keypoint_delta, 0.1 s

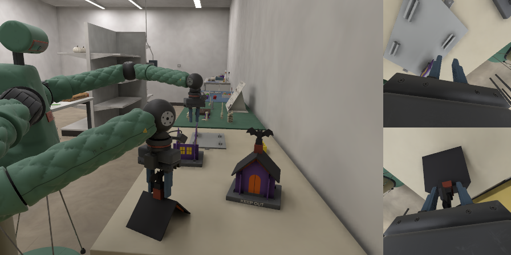R -82 342 672, 0 100 0, 86 0 -50, 44. L 19 303 1428, 0 100 -1, -92 -1 -38, 26. Camera 435, 0 24 97, 100 -2 0

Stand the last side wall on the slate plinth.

R500500500 L507507548496501510501501495
